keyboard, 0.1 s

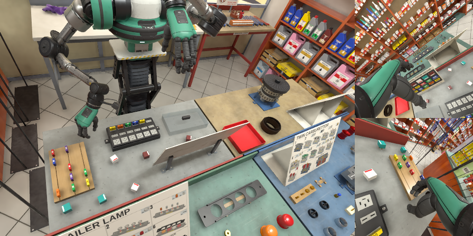R -269 780 539, -1 100 0, -47 0 -88, 29, tips 15 24 124, 24 69 125, 7 69 125, -10 41 66, -21 39 59. L 43 316 528, 0 100 0, -46 0 89, 96, tips 15 12 123, 21 -106 124, 4 -106 125, -13 -107 122, -28 -104 102. Base. Camera 871, 14 74 66, 98 -19 0

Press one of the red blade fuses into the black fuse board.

R> a23 s14 e7
